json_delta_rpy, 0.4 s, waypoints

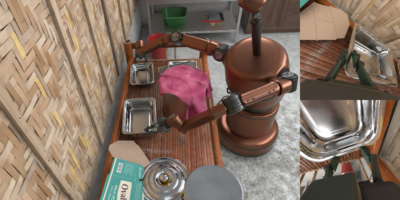R 357 -1004 39, -15 -33 -93, 77 -63 10, 79. L 874 -289 94, 42 -64 -64, -58 -73 36, 19. Camera 1479 615 1468, -42 -58 -70, -75 65 -8

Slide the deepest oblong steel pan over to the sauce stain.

{"right": {"position": {"x": 47.3, "y": 49.9, "z": -0.9}, "rotation": {"roll": 2.4, "pitch": -0.3, "yaw": 1.6}}, "left": {"position": {"x": -67.6, "y": 42.5, "z": 0.7}, "rotation": {"roll": 5.8, "pitch": 6.9, "yaw": 16.3}, "grip": 0.00}}
